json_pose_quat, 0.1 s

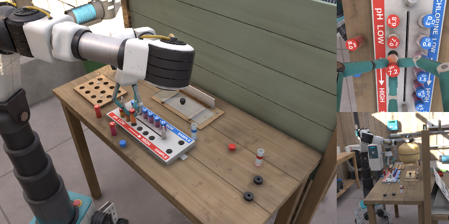R 223 -353 87, 0 0 -100, 51 -86 0, 17, tips 0 -14 198, 12 8 199, -13 8 199. Base. Camera -569 -774 814, 73 25 -64, 30 -95 -4
{"arm": {"position": [0.223, -0.353, 0.087], "rotation": [0.001, -0.965, -0.263, 0.000], "gripper": 0.017, "thumb": [0.000, -0.014, 0.198], "index": [0.012, 0.008, 0.199], "middle": [-0.013, 0.008, 0.199]}, "base": [0.000, 0.000, 0.000]}

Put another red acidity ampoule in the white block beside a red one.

{"arm": {"position": [0.223, -0.352, 0.079], "rotation": [0.001, -0.965, -0.263, -0.001], "gripper": 0.002, "thumb": [0.000, -0.003, 0.195], "index": [-0.003, -0.002, 0.192], "middle": [0.002, -0.001, 0.193]}}
